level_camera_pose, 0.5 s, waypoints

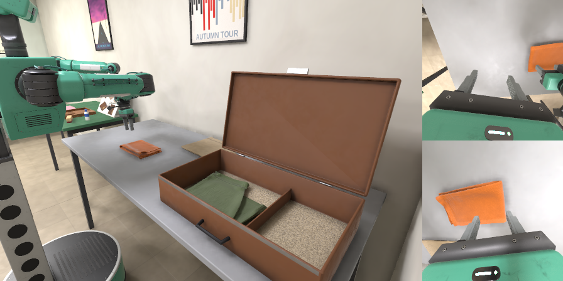R -520 420 1373, 11 99 -12, -70 16 69, 62. L -645 274 1573, 0 100 0, 50 0 -87, 70. Base. Camera 1345, 0 35 94, 100 1 0
R370605593511599488430516569062 L339568643500600500550500413070 B500500500

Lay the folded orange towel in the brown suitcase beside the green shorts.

R371630595513598488430518569062
